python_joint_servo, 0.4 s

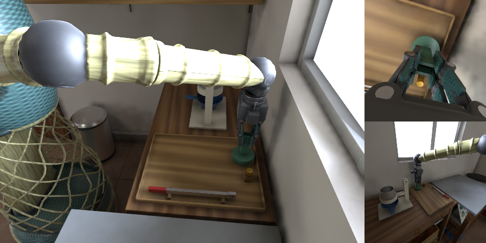R joints 106 22 55 67 117 71 -53, 940 -151 104, 0 0 -100, 100 -3 0, 24. Torso joints 575. Base. Camera 812 -774 655, -10 78 -62, 99 11 -2
arm.servo_j([1.853, 0.386, 0.952, 1.170, 2.036, 1.234, -0.917])
arm.gripper.move(0.024)
torso.move(0.575)
base.move(0.000, 0.000, 0.000)

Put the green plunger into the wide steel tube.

arm.servo_j([1.940, 0.377, 0.959, 1.180, 2.079, 1.307, -0.737])
arm.gripper.move(0.000)
